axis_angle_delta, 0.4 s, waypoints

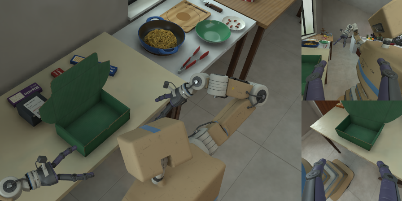R 289 -278 202, 45 48 -75, 58 -80 -17, 126, tips 0 -74 146, 0 74 147. L 282 123 272, -29 -95 -7, -94 27 23, 126, tips 0 75 146, 0 -74 147. Base. Camera -258 469 1310, 41 -52 -75, -73 -68 7

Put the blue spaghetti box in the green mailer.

right position: 0.1 -0.3 -0.1; rotation: 0.98 0.09 0.17 0.1
left position: 0.1 -0.3 0.0; rotation: 0.88 0.16 -0.45 0.1
base: 5.6 -10.1 7.3
